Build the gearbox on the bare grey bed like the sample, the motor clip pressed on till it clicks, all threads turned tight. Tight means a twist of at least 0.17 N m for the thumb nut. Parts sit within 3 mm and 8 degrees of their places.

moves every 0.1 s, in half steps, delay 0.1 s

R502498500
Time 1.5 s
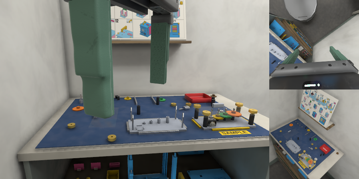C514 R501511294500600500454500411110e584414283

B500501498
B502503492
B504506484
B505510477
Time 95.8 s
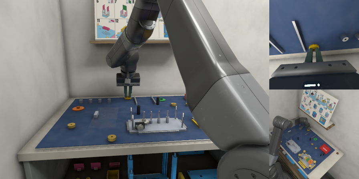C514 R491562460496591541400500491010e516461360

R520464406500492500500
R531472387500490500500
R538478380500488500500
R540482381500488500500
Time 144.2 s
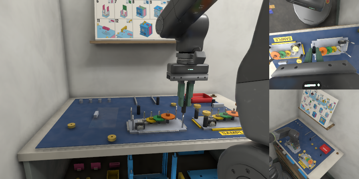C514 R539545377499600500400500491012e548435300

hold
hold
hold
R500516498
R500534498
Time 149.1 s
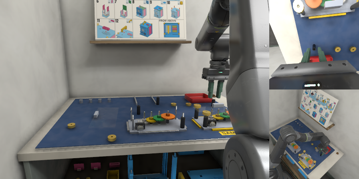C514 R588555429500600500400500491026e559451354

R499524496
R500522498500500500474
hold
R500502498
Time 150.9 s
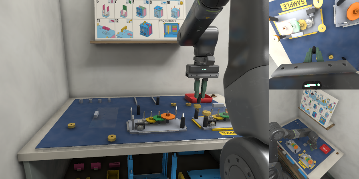C514 R563549411501600501400501504012e548441333

R407474432498514502500
R416478439500512502500
R438490454500510502500
R460500470
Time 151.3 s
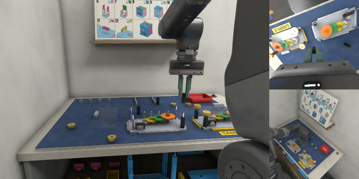C514 R543544397500600501401500514012e545437317

R482504485498504500500
R495500495500502500500
hold
hold
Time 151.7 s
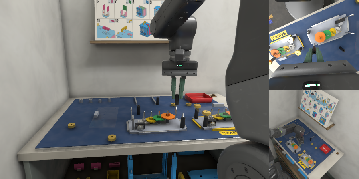C514 R538544393500600500401500517012e544437314

hold
hold
R502500502
hold
hold
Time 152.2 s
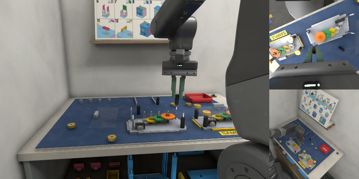C514 R538544393500600500401500517012e544437314

hold
R502504500
R502506500
R500510498
R500512498
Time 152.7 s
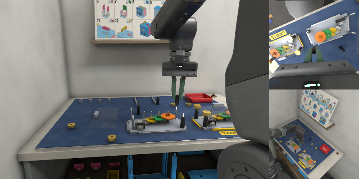C514 R538545393500600500401500517012e544437315

hold
hold
hold
R500516498
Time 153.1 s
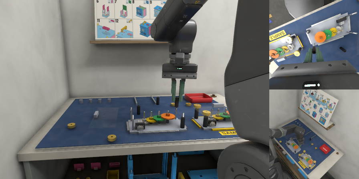C514 R538547393500600500401500517012e544437316

R500534498
R500544500
R500550500
R502540500
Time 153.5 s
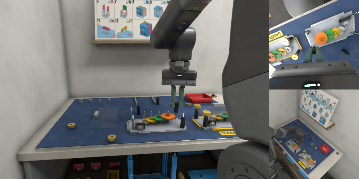C514 R538554393500600500401500517012e543438320

R502524498
R500512498
hold
hold
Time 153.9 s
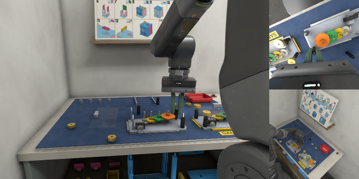C514 R538559393500600500401500517012e541439324

hold
R502498500500500500510
R502498500500500500507
hold
R500500498
R500500498
hold
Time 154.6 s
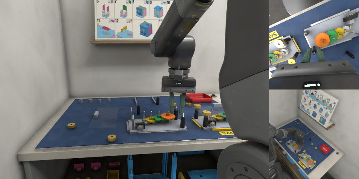C514 R538559393500600500401500517019e541439324

R500492500
R500480498
R500468498
R500458498
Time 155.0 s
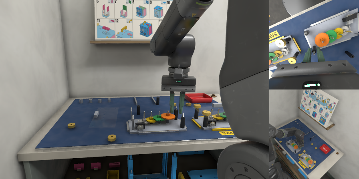C514 R538557393500600500401500517019e542438323

R495460518500496500507
R488472551500492500500
R480488582500488500500
R473500599500484500500
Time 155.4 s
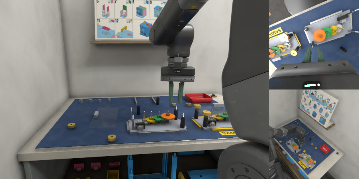C514 R537549398500600500401500514019e542438322

R472506607500482500500
R474508609500480500500
R476510606502482500500
R480516596502484500500
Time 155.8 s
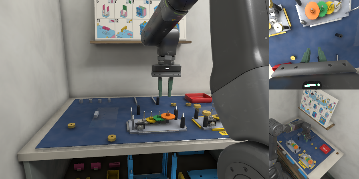C514 R531550420500600499400500501026e537445341

R487520575502488500500
R495520550500492502500
R498514524
R501506508502498500500
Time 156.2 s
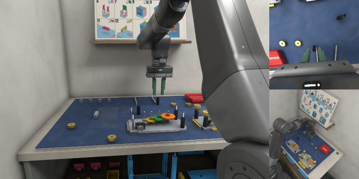C514 R528554437500600499400500492026e533453355

hold
hold
hold
hold
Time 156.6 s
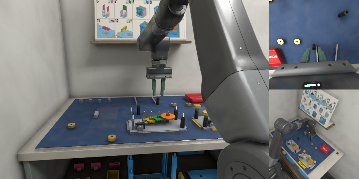C514 R528555439500600500400500491026e533454356

hold
R501498496
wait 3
R501508496
R503520496
R503526496
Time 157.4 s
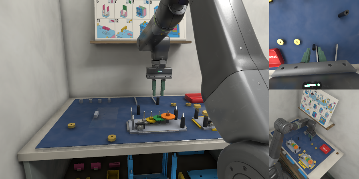C514 R527556438500600500400500491026e533454356

R500522498500500500474
R501510496
hold
hold
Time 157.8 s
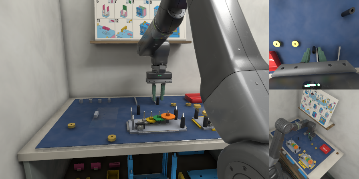C514 R527561438500600500400500491022e533455358

hold
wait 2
R500492498
R501482494
R502470470
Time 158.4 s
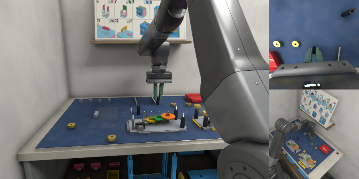C514 R528560438500600500400500491012e533455358

R501464441
R480462418
R457466405
R440470402
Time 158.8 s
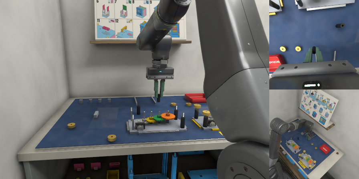C514 R526553427500600500400500491012e534448347

R433472405
R429472409
R431472409
R434476413
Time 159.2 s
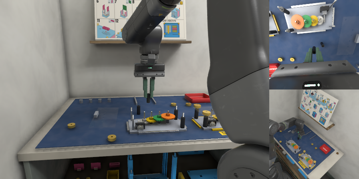C514 R512547407500600500400500491012e533441330

R441480422
R456490443
R471500463
R487504482
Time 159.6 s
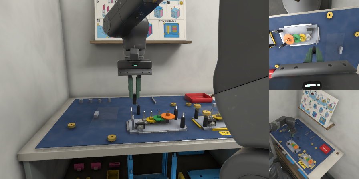C514 R499543391500600500400500491012e533438319

hold
hold
hold
hold
hold
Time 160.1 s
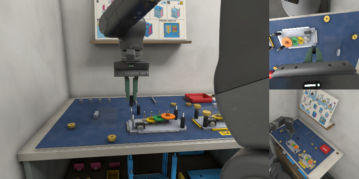C514 R497544389500600500400500491012e533438318

R502500500
hold
R502500500
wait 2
R502502500
R502506500
R502510500
R500512498
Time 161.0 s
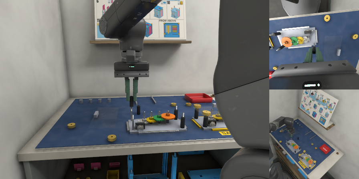C514 R498545389500600500400500491012e533438318

R500508498
hold
hold
R502514500
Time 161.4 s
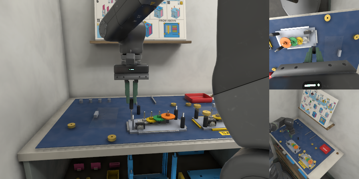C514 R497547389500600500400500491012e532439319

R502532500
R502544498
R502552498
R502558498
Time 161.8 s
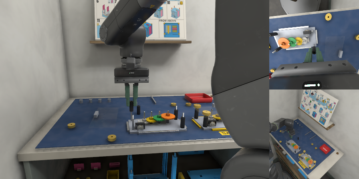C514 R498550389500600501400500491012e531439321

R502530500
R502510498
hold
hold
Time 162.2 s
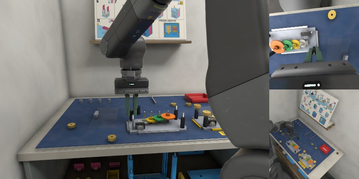C514 R498559389500600500400500491012e528441325

R502498498500500500510
R502498498500500500507
hold
hold
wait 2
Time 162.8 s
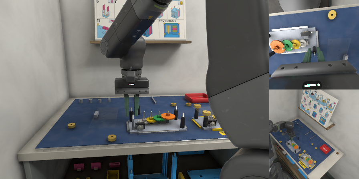C514 R498559389500600500400500491019e528441325

R500498500
R500488500
R500474498
R502462498
R503458505500500500507
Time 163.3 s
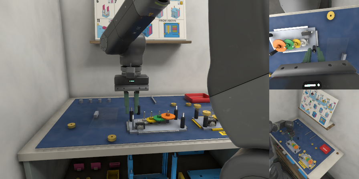C514 R498555389500600500400500491019e529440323

R511472532
R521490562
R527510579
R529520577
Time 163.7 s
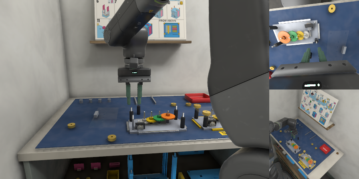C514 R500551398500600500400500491026e530440325

R522522558
R513518534
R506510513
hold
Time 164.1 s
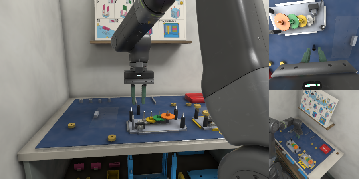C514 R504555409500600499400500491026e527444336

hold
hold
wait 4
R502510498
R502520498
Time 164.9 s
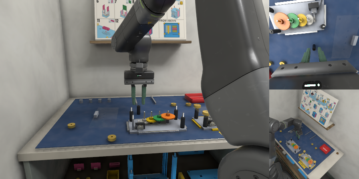C514 R504555409500600500400500491026e527445336

R502524498
R500522498500500500474
R500514498
hold
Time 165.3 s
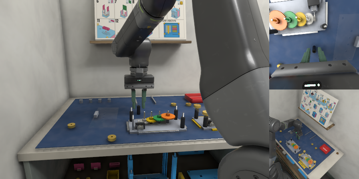C514 R504560409500600500400500491026e526446338

R502498498
hold
hold
hold
R500490498
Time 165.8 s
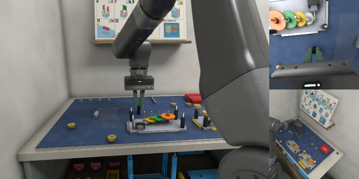C514 R504561409500600500400500491012e526446339

R500478498
R501456492
R499436480
R495430449
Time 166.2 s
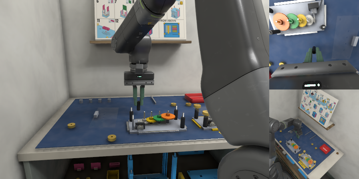C514 R504554408500600500400500491012e527445336

R490436418
R487454397
R486472391
R487486395
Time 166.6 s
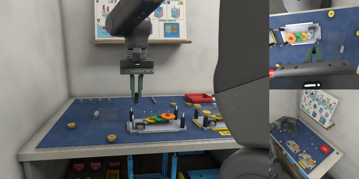C514 R501542391500600501400500491012e534438320

R489496407
R493510436
R497520465
R498516486
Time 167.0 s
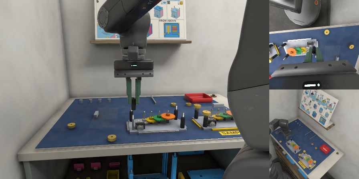C514 R499543374500600500400500491012e541436307

hold
hold
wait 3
R502500502
hold
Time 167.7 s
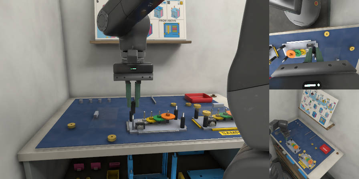C514 R499544373500600500400500491012e541436307

hold
hold
R500504500
R500508500
R502510500
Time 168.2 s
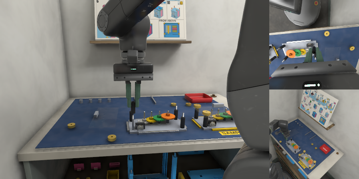C514 R499545373500600500400500491012e540436307

R502510498
R502508498
hold
hold
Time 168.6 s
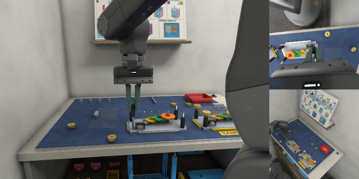C514 R499547373500600500400500491012e539436308

hold
R500514500
R500532500
R502544500
R502546500
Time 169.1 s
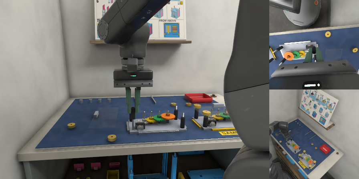C514 R499550373500600500400500491012e538436310

R502536500
R502526500
R502512500
R502504498
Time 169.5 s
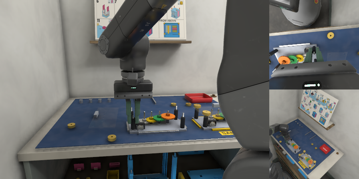C514 R499558373500600500400500491012e534437314

hold
hold
R502500500500500500510
R502500500500500500507
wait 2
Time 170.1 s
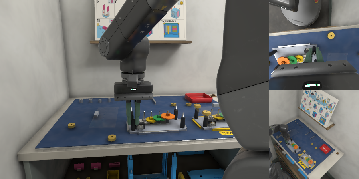C514 R499559373500600500400500491012e534438314

hold
hold
R500492498
R500480498
R500468500
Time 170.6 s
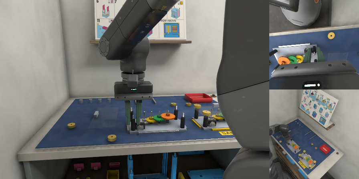C514 R499558373500600500400500491019e534437314

R502458500
R488458510
R465464529
R440484550500500500505
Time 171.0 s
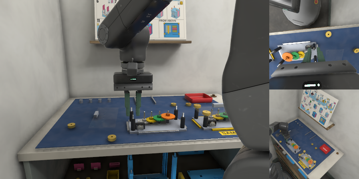C514 R498550374500600500400500491019e537437311

R422508563
R415522570
R413526572
R417528569
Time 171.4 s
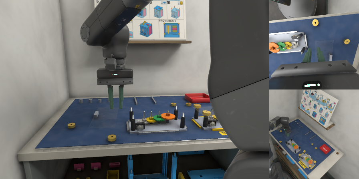C514 R483550387500600500400500491024e525441322

R424528564
R438524551
R459522534
R479516517
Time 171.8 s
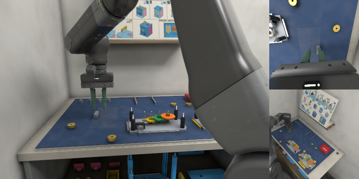C514 R466557400500600500400500491024e511449335

hold
hold
hold
R500500498500498500500
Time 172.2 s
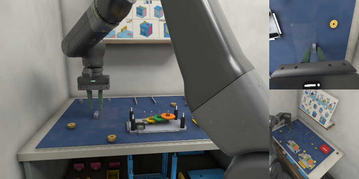C514 R463559403500600500400500491024e508451337

R500502498500500500500
R502512500500506500500
R502524500500512500500
R502528500500510500500
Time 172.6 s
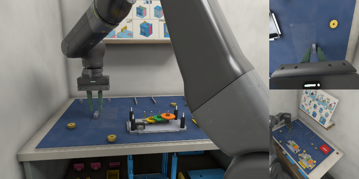C514 R463560403500600500400500492024e507452338

R502524498500504500476
R502514498
hold
hold
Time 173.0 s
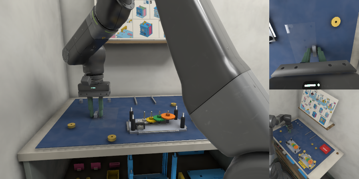C514 R463565403500600500400500496024e506454340

hold
hold
R500498498
R500490498
R502478498500502500500
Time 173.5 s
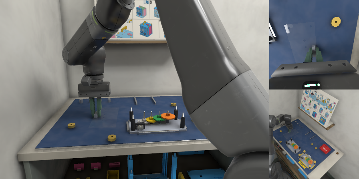C514 R463565403500600500400500496011e506453339

R502452498502504500500
R506430499502510500500
R527420494500524500500
R550428489498542500500
